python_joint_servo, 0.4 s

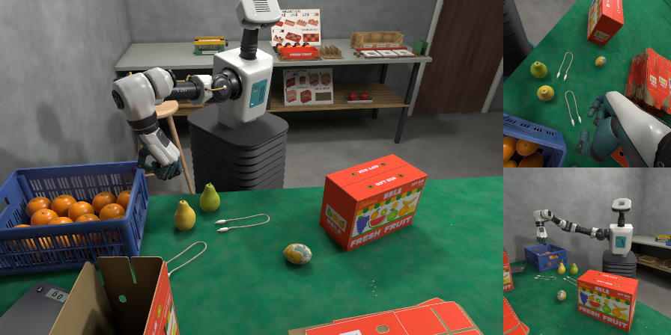R joints 30 102 82 108 -103 -47, 329 -624 286, -31 -29 -90, 68 59 -43, 13, tips 17 27 107, 18 67 108, 6 43 74, -10 40 66, -22 39 60. Torso joints 206. Base. Camera 1006 -974 781, -58 60 -55, 72 70 0
arm.servo_j([0.520, 1.785, 1.435, 1.880, -1.794, -0.821])
arm.gripper.move(0.013)
arm.move_thumb(0.017, 0.027, 0.107)
arm.move_index(0.018, 0.067, 0.108)
arm.move_middle(0.006, 0.043, 0.074)
arm.move_ring(-0.010, 0.040, 0.066)
arm.move_little(-0.022, 0.039, 0.060)
torso.move(0.206)
base.move(0.000, 0.000, 0.000)

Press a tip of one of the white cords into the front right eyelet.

arm.servo_j([0.846, 1.612, 1.464, 1.693, -2.033, -0.771])
arm.move_little(-0.021, 0.039, 0.060)
torso.move(0.159)
